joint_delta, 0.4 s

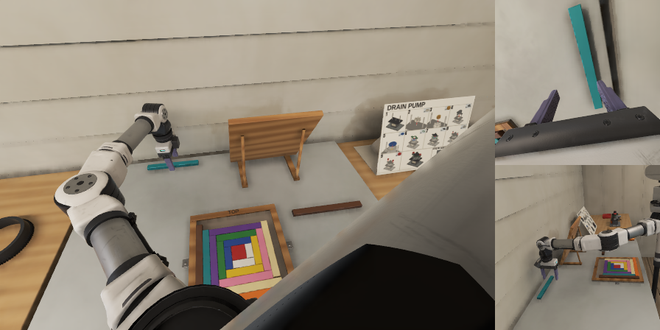R joints -20 87 95 58 90 85 80, 888 -111 65, -1 0 -100, 88 -48 -1, 72. Torso joints 665. Base. Camera 236 -44 657, 57 -38 -73, -56 -83 0

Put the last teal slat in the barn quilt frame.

R522495497443498494512500 B500500500
